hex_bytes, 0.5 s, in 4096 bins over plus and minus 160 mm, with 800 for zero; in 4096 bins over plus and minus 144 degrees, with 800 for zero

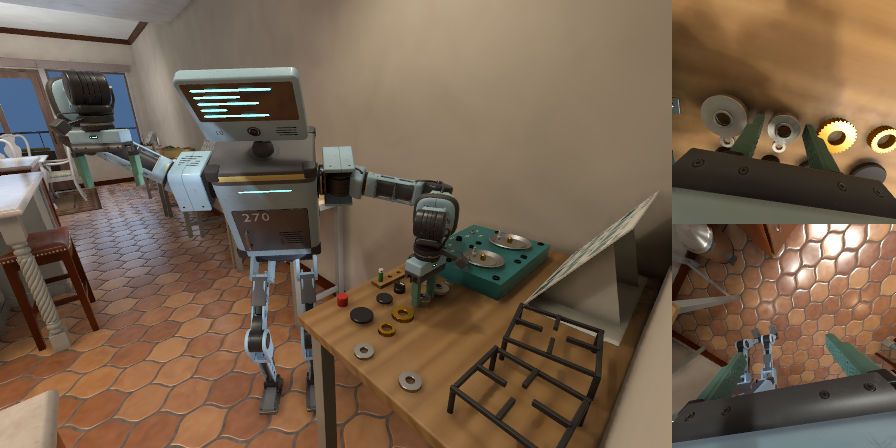R -549 147 724, 0 100 0, -100 0 -6, 110. L 221 469 680, 0 100 1, -77 0 -64, 54. Base. Camera 1343, -1 35 94, 100 2 0

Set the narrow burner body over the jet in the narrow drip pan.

8008008008008008000007FC8027F97FC805800B75800800800
